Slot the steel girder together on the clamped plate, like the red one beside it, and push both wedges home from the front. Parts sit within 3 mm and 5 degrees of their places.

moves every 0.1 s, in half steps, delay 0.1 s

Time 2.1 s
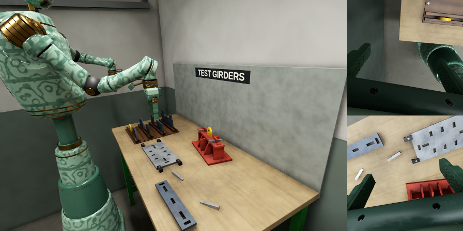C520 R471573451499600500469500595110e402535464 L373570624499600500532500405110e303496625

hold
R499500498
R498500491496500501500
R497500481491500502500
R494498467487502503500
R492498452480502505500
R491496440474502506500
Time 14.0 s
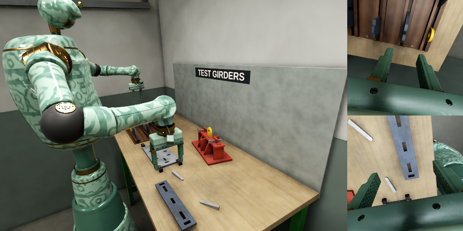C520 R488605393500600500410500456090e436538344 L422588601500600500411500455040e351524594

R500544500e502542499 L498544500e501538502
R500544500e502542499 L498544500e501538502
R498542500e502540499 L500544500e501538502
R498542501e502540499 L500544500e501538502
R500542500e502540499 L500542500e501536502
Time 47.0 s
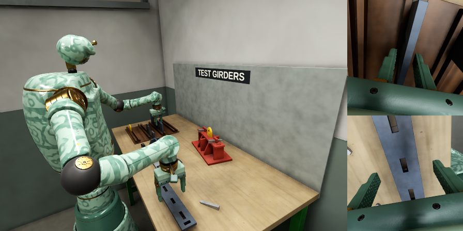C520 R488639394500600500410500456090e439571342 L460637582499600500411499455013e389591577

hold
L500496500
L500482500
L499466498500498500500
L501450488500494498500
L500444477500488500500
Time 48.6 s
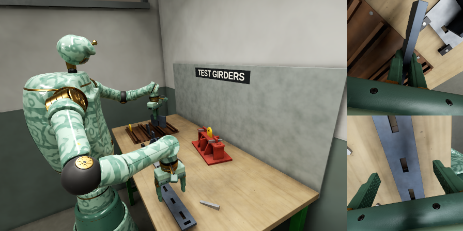C520 R488639394500600500410500456090e439571342 L461613549499600501451500413010e400576582

L499466423500462498500
L499466423500462498500
L500466421498462500500
L501466424498462500500e546472473
L501466424499462498500e545472468
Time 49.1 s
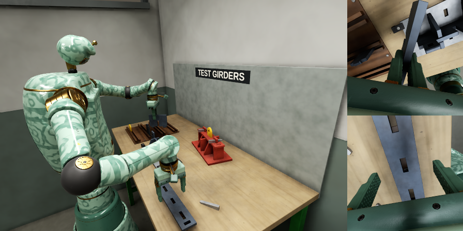C520 R488639394500600500410500456090e439571342 L461605528498600501485500401010e412566577

L501468424499462498500
L501472426500462498500
L501480426500462500500
L499496423498462500500
L498514427499464498500e533506453
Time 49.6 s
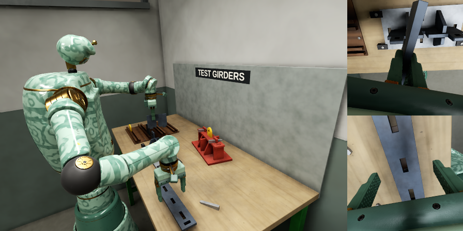C520 R488639394500600500410500456090e439571342 L462599508498600501522501402010e425557568

L498544442500470498500
L499568456500478500500
L500562477498488500500
L500542492
L500518500
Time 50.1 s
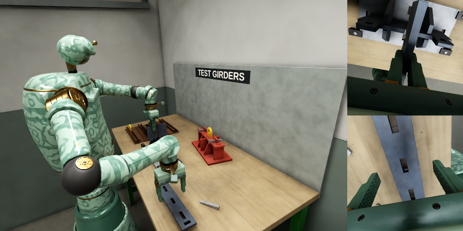C520 R488639393500600500410500456090e439571342 L462612494498600500545501410010e430565557

L500502502500500498500
hold
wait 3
L498496501
hold
L498494501
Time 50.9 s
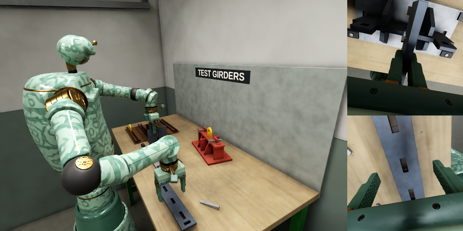C520 R488639393500600500410500456090e439571342 L462615494499600500545500411010e429567557

hold
hold
L498498500503498497500
L498504500
L498508500
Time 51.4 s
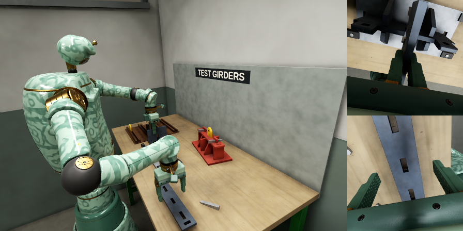C520 R488639394500600500410500456090e439571342 L462615494500600501546501411010e429567557

L498514500500500498500
L500520500e491526496
L500526500e489530495
L498536500
L498542501
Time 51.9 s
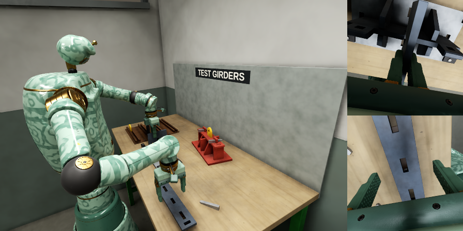C520 R488639394500600500410500456090e439571342 L462622494500600501546501411010e427573556

L498544501
L500540502
L500530500
L500520500
L498514500
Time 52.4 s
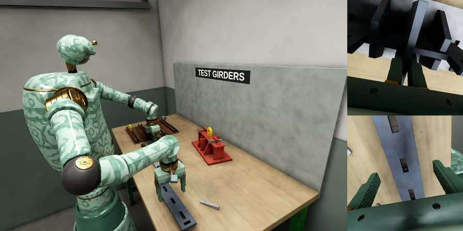C520 R488639394500600500410500456090e439571342 L462634494500600501546501411010e424581555

L498512500
L500508500
L500506500
hold
L498498500
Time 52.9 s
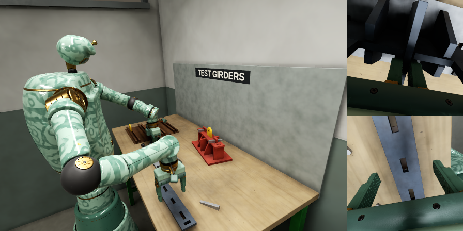C520 R488639394500600500410500456090e439571342 L462637494500600501546501411010e423583554

hold
hold
L498502500500500500522
hold
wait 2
L500492500
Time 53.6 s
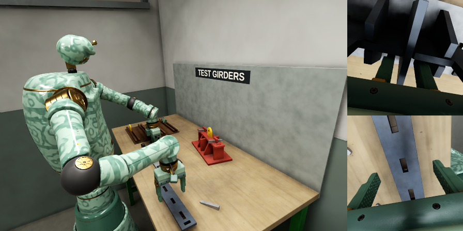C520 R488639393500600500410500456090e439571342 L462638494500600501546501411032e422583554

L500476502
L498452501500500500508
L498430501e518460511
L496420517500506500500e512454524
L492422546500518500500
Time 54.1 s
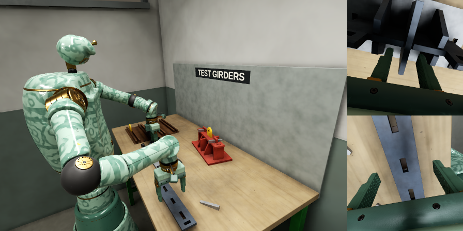C520 R488639394500600500410500456090e439571342 L462628494500600501546500411040e425578556

L487436575500528500500
L483456597502534500500
L483476605501536502500e441492569
L483488607501538502500e432504565
L483498607502540500500e427506560
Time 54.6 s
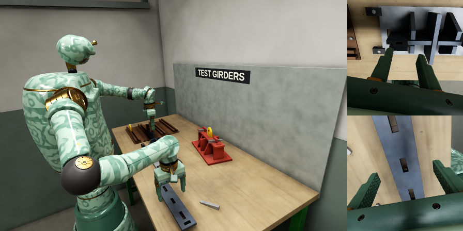C520 R488639394500600500410500456090e439571342 L458613514501600501522500402040e417569572

L482504609502538500500e424506555
L482504609500538500500e423504548
L483504607500538500500e425502541
L482504609502538500500e429500533
L483504607502538500500e433498528
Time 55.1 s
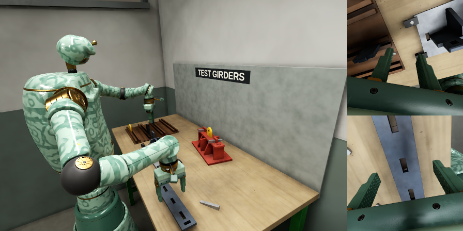C520 R488639394500600500410500456090e439571342 L453614543501600500486500401040e396570586

L483504607502538500500e438494523
L483504607502540500500e441492520
L483504605502540500500e448492516
L483504607502538500500e455492513
L483504607502538500500
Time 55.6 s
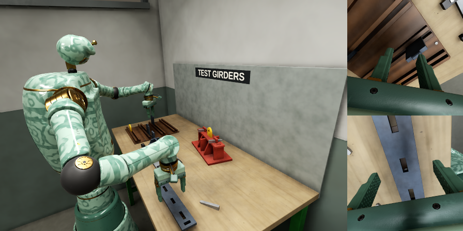C520 R488639394500600500410500456090e439571342 L448615572500600500452500413040e379569592

L483506605502538499500
L483506607502538499500
L483508607502540500500
L484510603502538500500
L485512599502536500500
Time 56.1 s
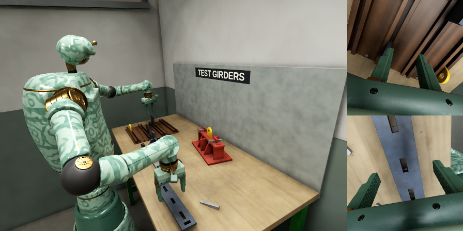C520 R488639394500600500410500456090e439571342 L443617601500600500424500435040e371567594

L487512581502530500500
L492514554502522499500
L497512528502512499500
L499506510
hold
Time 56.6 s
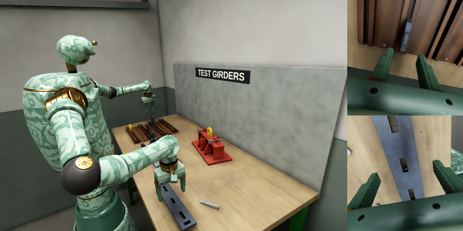C520 R488639394500600500410500456090e439571342 L440620620500600500411501455040e372568593

L500498500500500500500
hold
hold
L500500498
hold
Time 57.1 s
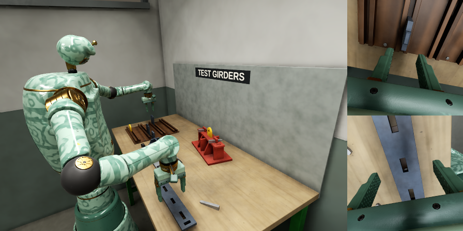C520 R488639394500600500410500456090e439571342 L440620620500600500411501455040e373568593

L503500497
hold
hold
hold
L500514500
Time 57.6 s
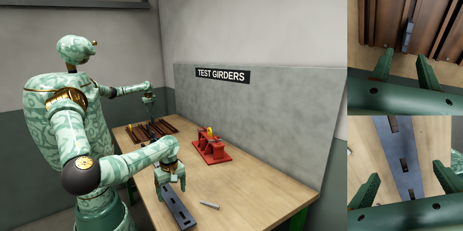C520 R488639394500600500410500456090e439571342 L441620620500600501411501455040e373568593

L500532502
L500554502
L500564500
L500556498
L500538500
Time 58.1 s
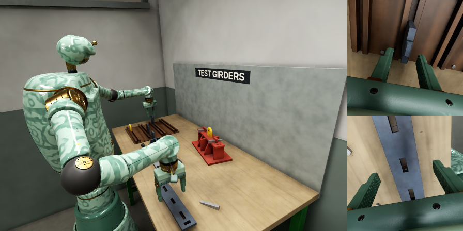C520 R488639394500600500410500456090e439571342 L441633620500600500411500455040e374573592

L500520500
hold
hold
L498498500500500500460
hold
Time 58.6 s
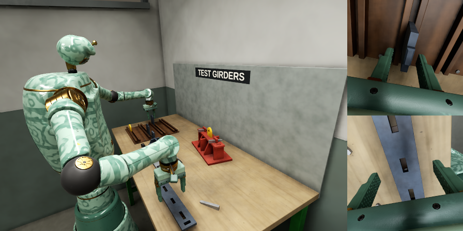C520 R488639394500600500410500456090e439571342 L441636620500600500411501455038e375575590

hold
hold
L500496500
L500484500
L500468500
L500452494500498500500
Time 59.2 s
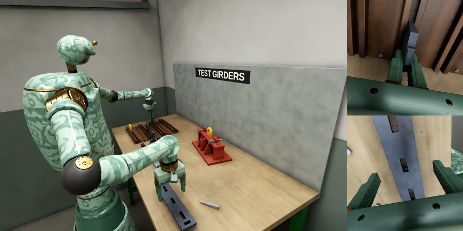C520 R488639394500600500410500456090e439571342 L441635620500600501411500455010e374575591

L500442484500494500500
L502438461500482500500
L503444439498472500500
L503454424498466500500
L503462418498462500500
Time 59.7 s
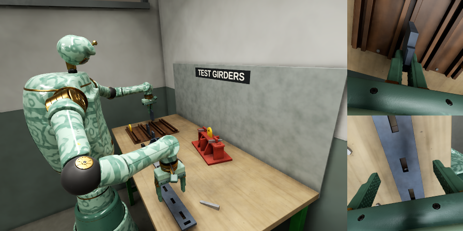C520 R488639394500600500410500456090e439571342 L441621610500600501419501442010e371569593

L503468418498462500500
L504470420498462500500
L504474419498462500500e506498500
L505476417498464500500
L505478417498464500500
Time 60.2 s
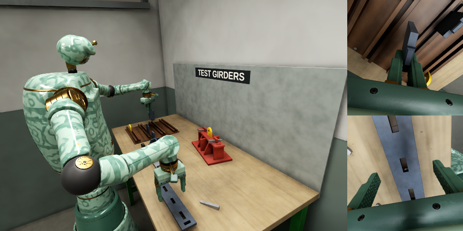C520 R488639394500600500410500456090e439571342 L443613589500600501443501418010e371565595

L504478419498462500500
L503478418498462500500
L503480418498464500500
L504482419498464500500
L504486420498462500500
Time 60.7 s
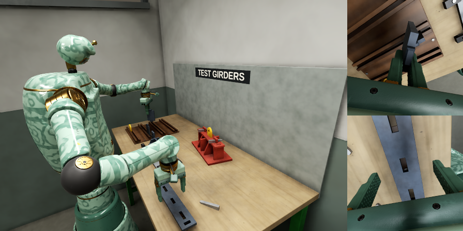C520 R488639394500600500410500456090e439571342 L444609567500600501474501403010e377564594

L504488420498462500500
L504492420498464500500
L504496420499464498500e548508481
L504502420499462498500
L504512420498464500500
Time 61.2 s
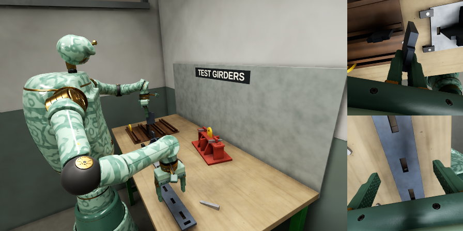C520 R488639394500600500410500456090e439571342 L446607546500600501509501400010e389564591

L504522420498464500500
L503542422498464500500
L504558429500466500500
L501574447500476500500e518558463
L500578467499484498500
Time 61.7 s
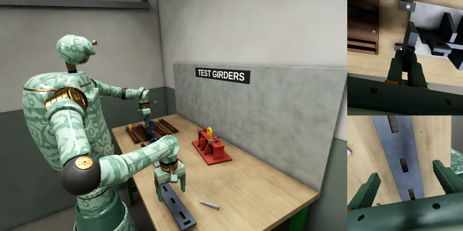C520 R488639393500600500410500456090e439571342 L448619526500600501540501408010e403570583

L500562485
L499542496
L498520500
hold
hold
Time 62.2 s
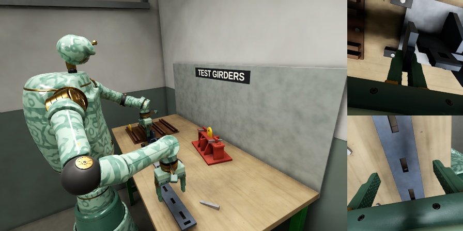C520 R488639394500600500410500456090e439571342 L447632522500600500545500410010e401581578

hold
hold
L500496502
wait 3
L505500489500498500500
L511504480
L508506486
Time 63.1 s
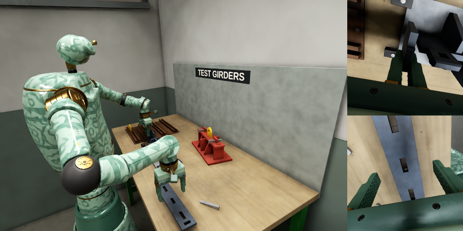C520 R488639394500600500410500456090e439571342 L448632522500600500545500411010e402581577

L501508494
L498510500500500500500
L500510502
L500512500
L500510500
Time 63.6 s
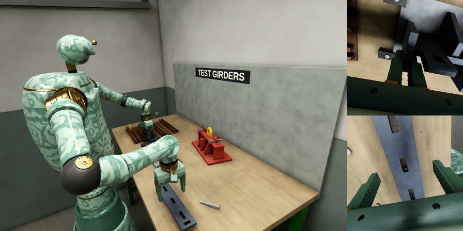C520 R488639394500600500410500456090e439571342 L449635520500600500545500411010e403583575

L498510500
L500506500
L500502500
hold
hold
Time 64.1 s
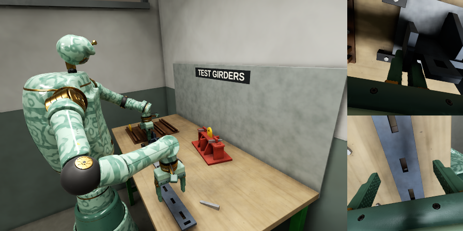C520 R488639393500600500410500456090e439571342 L449637520499600500545501411010e402584575

L500504500500500500522
hold
hold
hold
L498492501
L498476501
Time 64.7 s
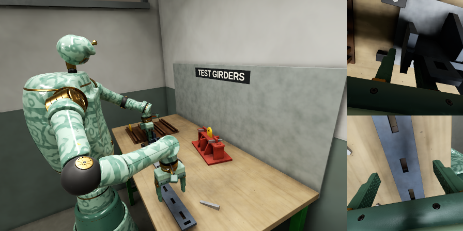C520 R488639394500600500410500456090e439571342 L449638520499600500545501411032e402584574

L500456500500500500508
L498438500
L498422501e521456514
L498408501e525444515
L499400504500504500500e525432515
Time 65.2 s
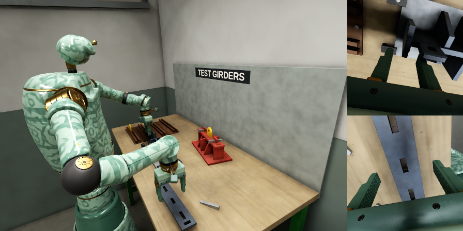C520 R488639393500600500410500456090e439571342 L449625520500600500545500411040e406577577

L498396508500508500500e520424518
L496396515500516502500e514424518
L494402525501524502500e503428519
L492416533502530500500
L491442537500534500500
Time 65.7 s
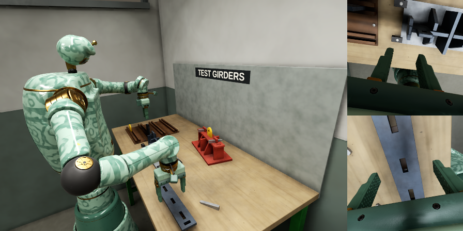C520 R488639393500600500410500456090e439571342 L448597524500600500535500406040e409557582

L490466539500536502500
L492484539500536502500
L494498540500536500500
L492508539502536500500e470524513
L490516539502536500500
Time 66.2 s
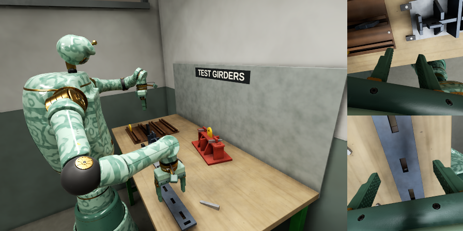C520 R488639394500600500410500456090e439571342 L446589534500600500502500400040e402553588

L490522539500536500500
L492528539500536500500
L491530541502536500500e462522511
L492534539502538500500e462520511
L492534539500538500500
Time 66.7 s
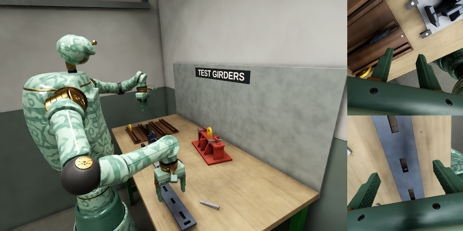C520 R488639394500600500410500456090e439571342 L443595545499600500468500405040e392561591

L492536539500536500500
L492536539500536498500
L490536539500536498500
L491536537500536500500
L492538539502536500500
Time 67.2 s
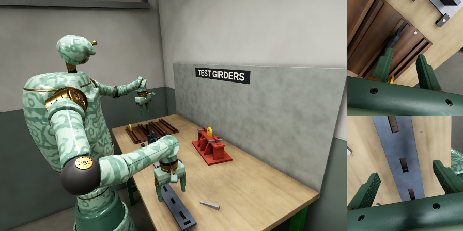C520 R488639394500600500410500456090e439571342 L441605555500600500438500422040e381568592

L494538540502538499500e467534492
L492538537500536498500
L491540535500534500500
L493536529502528500500
L495530519502518500500
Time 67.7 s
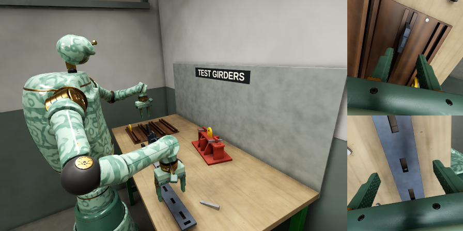C520 R488639394500600500410500456090e439571342 L439616565500600500415500447040e373576590

L497520512500510500500
L499508504
hold
hold
hold
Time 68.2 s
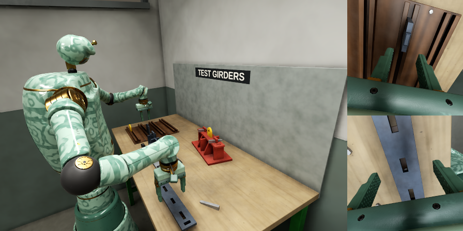C520 R488639394500600500410500456090e439571342 L438621568500600500411500455040e370579589

hold
L500516500
L500534500
L502552500502500499500e491540477
L501564502
L500558500
